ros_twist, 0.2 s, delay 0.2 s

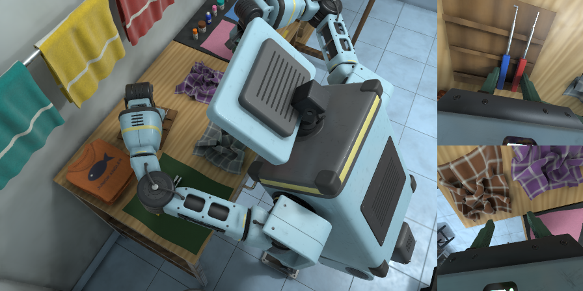R 480 -269 910, -1 0 -100, 100 0 -1, 70. L 634 117 828, 0 0 -100, -97 -24 0, 45. Base. Camera 113 502 1811, 26 -40 -88, -86 -51 -2

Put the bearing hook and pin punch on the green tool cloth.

right_twist: {linear: {x: 0.000, y: 0.000, z: 0.000}, angular: {x: 0.00, y: 0.00, z: 0.00}}
right_gripper: {position: 0.070}
left_twist: {linear: {x: 0.000, y: 0.000, z: 0.000}, angular: {x: 0.00, y: 0.00, z: 0.00}}
left_gripper: {position: 0.035}
cmd_vel: {linear: {x: 0.000, y: 0.000}, angular: {z: 0.00}}
